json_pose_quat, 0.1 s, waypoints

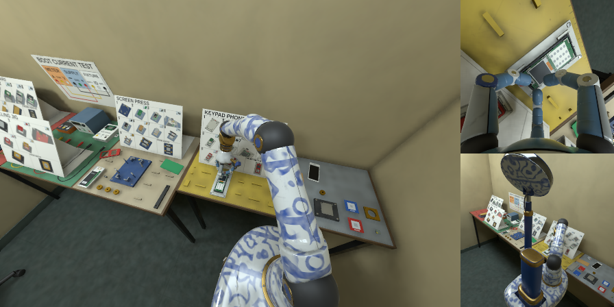R 429 324 34, -34 2 -94, -42 89 17, 22, tips 0 -19 133, 16 10 132, -16 10 133. Base. Camera 14 172 727, 62 17 -77, 27 -96 0
{"arm": {"position": [0.429, 0.324, 0.034], "rotation": [0.168, 0.228, -0.958, -0.049], "gripper": 0.022, "thumb": [0.000, -0.019, 0.133], "index": [0.016, 0.010, 0.132], "middle": [-0.016, 0.010, 0.133]}, "base": [0.000, 0.000, 0.000]}

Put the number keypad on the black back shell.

{"arm": {"position": [0.428, 0.323, 0.043], "gripper": 0.028, "thumb": [0.000, -0.024, 0.133], "index": [0.021, 0.013, 0.133], "middle": [-0.021, 0.012, 0.133]}}
